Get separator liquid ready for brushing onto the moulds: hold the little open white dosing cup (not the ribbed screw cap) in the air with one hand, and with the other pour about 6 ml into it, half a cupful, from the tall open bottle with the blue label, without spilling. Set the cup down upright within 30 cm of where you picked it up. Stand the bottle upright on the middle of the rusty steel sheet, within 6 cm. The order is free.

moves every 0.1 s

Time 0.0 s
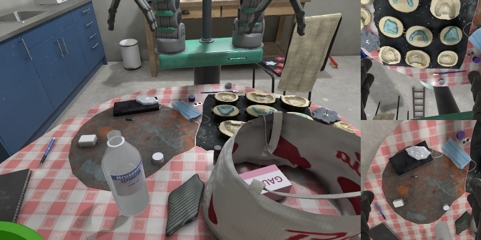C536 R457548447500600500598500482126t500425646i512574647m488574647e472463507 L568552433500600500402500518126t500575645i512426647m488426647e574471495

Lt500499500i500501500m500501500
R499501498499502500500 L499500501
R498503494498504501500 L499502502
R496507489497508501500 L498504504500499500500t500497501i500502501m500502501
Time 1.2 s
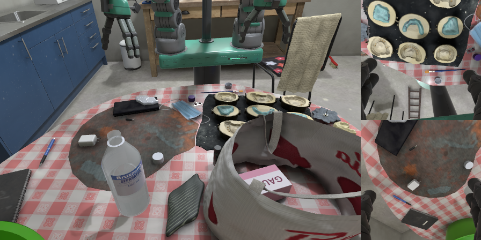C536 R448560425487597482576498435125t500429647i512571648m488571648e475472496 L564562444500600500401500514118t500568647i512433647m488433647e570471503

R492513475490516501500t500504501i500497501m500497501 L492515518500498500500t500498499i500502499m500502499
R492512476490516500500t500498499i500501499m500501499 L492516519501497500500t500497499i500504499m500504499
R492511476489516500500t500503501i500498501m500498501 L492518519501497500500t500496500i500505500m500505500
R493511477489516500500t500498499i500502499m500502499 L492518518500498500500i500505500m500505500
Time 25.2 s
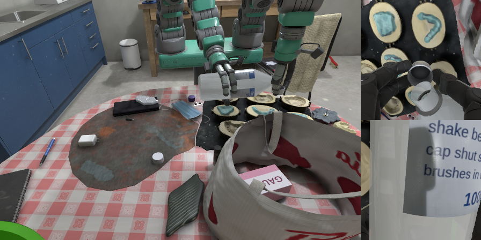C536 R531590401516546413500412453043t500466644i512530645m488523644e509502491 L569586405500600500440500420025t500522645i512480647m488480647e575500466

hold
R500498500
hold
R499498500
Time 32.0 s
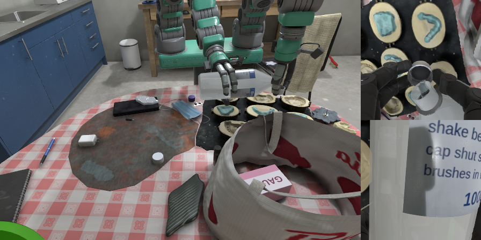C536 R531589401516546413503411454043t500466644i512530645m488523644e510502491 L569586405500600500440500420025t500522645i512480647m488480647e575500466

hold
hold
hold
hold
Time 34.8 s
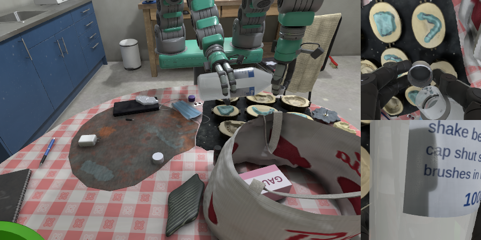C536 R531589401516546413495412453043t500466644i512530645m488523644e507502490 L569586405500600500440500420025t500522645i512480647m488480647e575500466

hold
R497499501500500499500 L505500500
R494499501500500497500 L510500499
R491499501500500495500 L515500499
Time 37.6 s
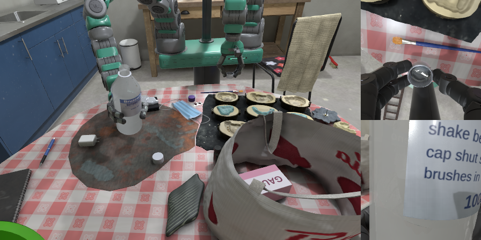C536 R458599389541507409411480459043t500466644i512530645m488523644e414543489 L548613486501600500400501494025t500523645i512480647m488480647e555487516

R497520499501502493500 L499527503
R499517500501501496500 L500522500
R500514500501500498500 L500516499
R500511500 L500513499
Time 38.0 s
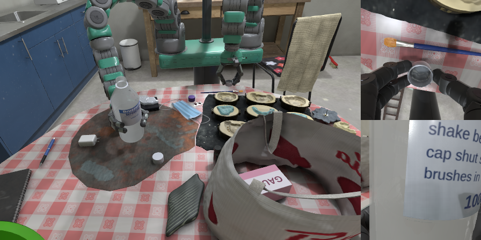C536 R458605389540504409410486460043t500466644i512530645m488523644e414551486 L548622486500600500400500494025t500523645i512480647m488480647e553494510

R500509500 L500512500
R500508500 L500511500
R500508500 L500509500
hold
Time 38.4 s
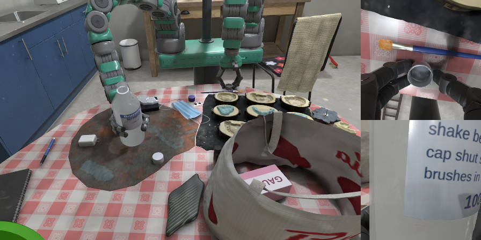C536 R458610389540504408410486460043t500466644i512530645m488523644e414554485 L548627486500600500400500494025t500523645i512480647m488480647e553497507

L500501500
hold
hold
hold
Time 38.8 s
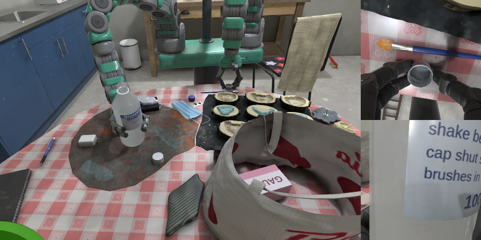C536 R458610389540504408410486460043t500466644i512530645m488523644e414554485 L548627486500600500400500494025t500523645i512480647m488480647e552497507

hold
R500500501t500520496i500482497m500491499
R499500502t500516498i500485498m500494500 Li500503500m500506498
R498500505t500512499i500488499m500497500
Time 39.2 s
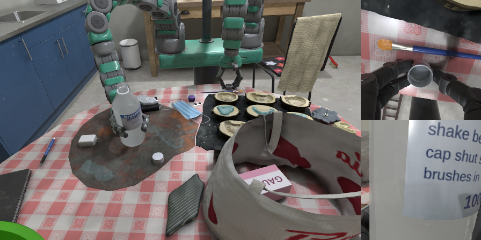C536 R458610389540504408410486460044t500465644i512530646m488524645e414555485 L548627486500600500400500494025t500523645i512480647m488480647e552497507

R497501507t500511499i500489499m500498500
R496502508t500510499i500491499m500498500
R496503507t500509499i500492499m500499500
R497503505t500508499i500493499
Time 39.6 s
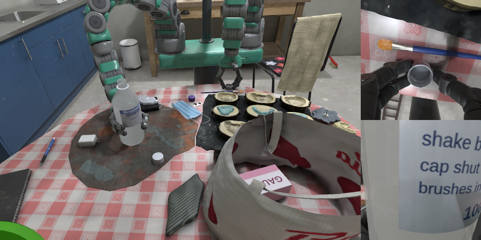C536 R456611393540504408409486460047t500464645i512530646m488525645e411555487 L548627486500600500400500494025t500523645i512480647m488480647e553497507

R498502503i500494500
Rt500508499i500495500m500498500
Ri500494500m500499501
R500502500t500507499m500499500
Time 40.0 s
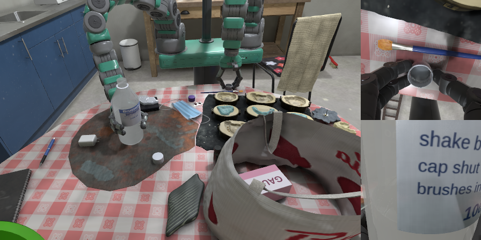C536 R456611393540505408410486460049t500463645i512531646m488527646e411555488 L548627486500600500400500494025t500523645i512480647m488480647e552497507

Rm500499500
Rt500507500
hold
hold
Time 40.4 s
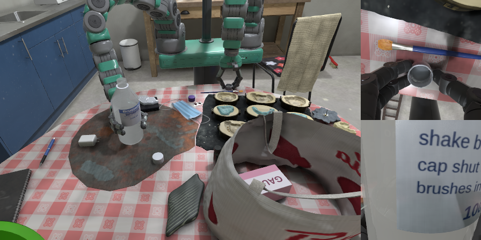C536 R456611393540505409410486460050t500462645i512531646m488527646e410555488 L548627487500600500400500494025t500523645i512480647m488480647e552497507

R502503500499500499500t500504500i500497500m500499500 Lt500497499i500502499m500503499
Rt500501500i500499500m500499500 Lt500499500i500501500m500501500
R501503499t500500499i500501500m500501500 Lt500501500i500499500m500499500
Rt500499500i500501500m500502500 Lt500502500i500498500m500498500
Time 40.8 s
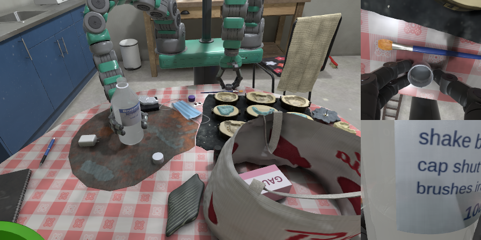C536 R456611393540504409410486460053t500460645i512532646m488528646e410555488 L548627487500600500400500494028t500524645i512479647m488479647e552497507

Rt500499500i500502500m500503500 Lt500502500i500497500m500497500
Rt500499500i500502500m500503500 Lt500503500i500497500m500497500
Rt500493500i500511500m500514500 Lt500508500i500490500m500491500
Rt500485500i500518500m500522500 Lt500511500i500487500m500488500
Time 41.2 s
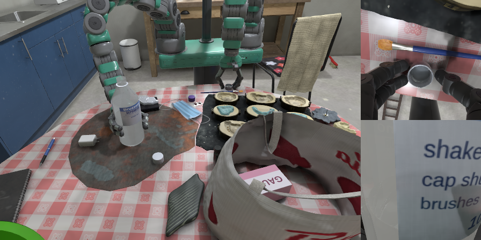C536 R456612393540504409410486460066t500455645i512540647m488537646e411556488 L548627486500600500400500494040t500530646i512473647m488473647e553497507

Rt500480499i500525499m500522500 Lt500508500
Rt500484500i500528497m500520500 Li500495499
Rt500489500i500520498m500514500
R500500500t500495500i500505500m500508500
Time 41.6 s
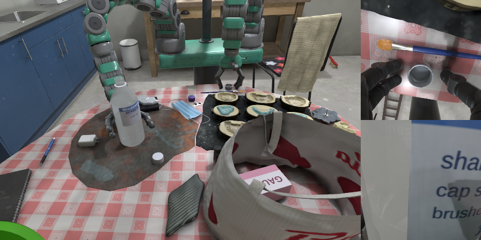C536 R456612393540504408410486460109t500436645i512567645m488559647e411556488 L548627486500600500400500494053t500535645i512465647m488465647e553497507

Rt500499500i500496501
Rt500502500i500494502
Ri500496501
hold
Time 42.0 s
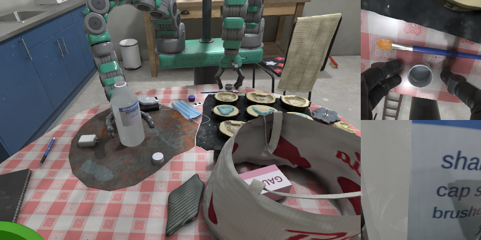C536 R456612393540504408409486460108t500437645i512563647m488562647e411556488 L548627486500600500400500494053t500536645i512465646m488465647e552497507

R499499503t500498500i500502500m500503500 L500497500t500502500i500499500m500499500
R497498507502500500500 L500491500
R494497513503501500500t500496500i500504500m500504500 L500483500t500503500i500497500m500497500
R491496519504501500500m500503500 L500476499
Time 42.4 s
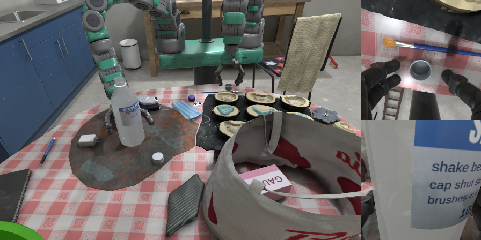C536 R454611398539507408409487460115t500433645i512566646m488565647e408555491 L548621487500600500400500494057t500538645i512464646m488464647e553494510

R489494525505500500500t500496500i500504500m500504500 L500469500t500504500i500495500m500495500
R485491531507500500500t500497500m500503500e479484536 L500463500
R484486532508500499500t500497500i500503500m500503500e480477540 L499463499t500504500i500495500m500496500
R485484531511500499500t500497500i500502500m500503500e486470538 L500469500t500503500i500497500m500497500
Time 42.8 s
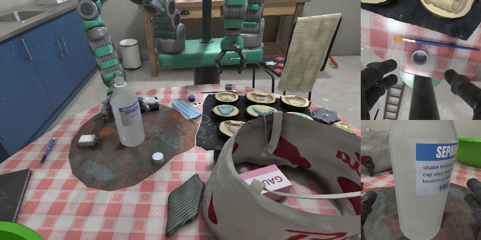C536 R449606411538516409408493460124t500429645i512570646m488570647e401548507 L548606486500600499400500494065t500542645i512459646m488459647e556484519

R486482527511500500500i500502500 L501476501t500503500i500497500m500497500
R489482521510500499500 L500483500
R493486516508500499500t500499500m500501500 L500490500
R495490511506500500500 L500496500
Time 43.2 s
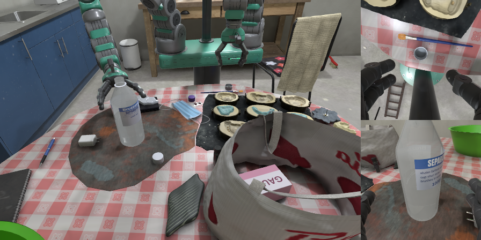C536 R445600420538527412408499461126t500427645i512572646m488572646e399535519 L548599487500600500400500494069t500544645i512457646m488457647e557479524

R496495507
hold
hold
hold
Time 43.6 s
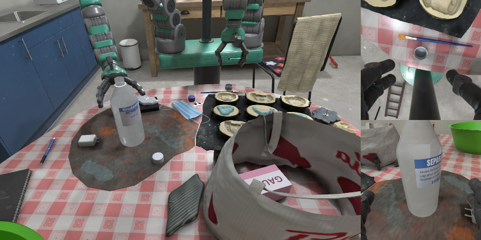C536 R444599421538529412408500460126t500427645i512572646m488572646e399532520 L548599486500600500400500494070t500544645i512457646m488457647e557479524

hold
hold
R501499499
hold
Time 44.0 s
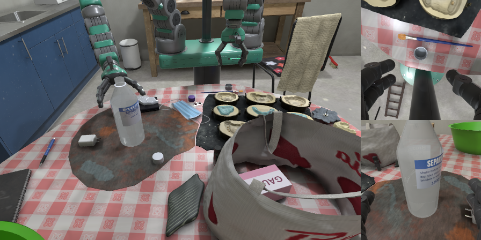C536 R444599421538529412408500460126t500427645i512572646m488572646e400531520 L548599486500600500400500494070t500544645i512457646m488457647e557479524

hold
hold
hold
hold
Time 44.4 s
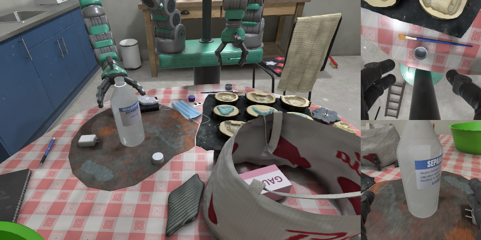C536 R444599421538529412408500460126t500427645i512572646m488572646e400531520 L548599486500600500400500494070t500544645i512457646m488457647e557479524

hold
hold
hold
hold
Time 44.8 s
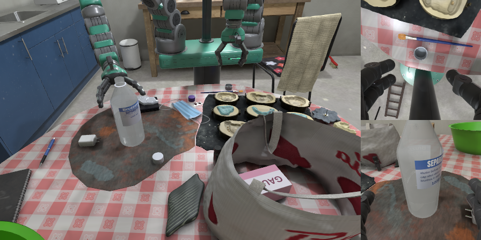C536 R444599421538529412408500460126t500427645i512572646m488572646e400531520 L548599486500600500400500494070t500544645i512457646m488457647e557479524

hold
hold
hold
hold
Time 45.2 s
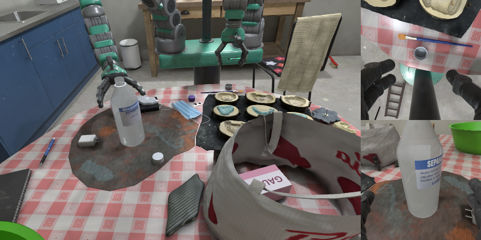C536 R444599421538529412408500460126t500427645i512572646m488572646e400531520 L548599486500600500400500494070t500544645i512457646m488457647e557479524

hold
hold
hold
hold
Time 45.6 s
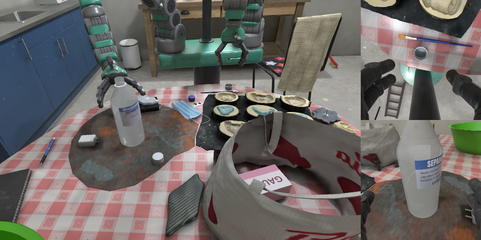C536 R444599421538529412408500460126t500427645i512572646m488572646e400531520 L548599486500600500400500494070t500544645i512457646m488457647e557479524

done
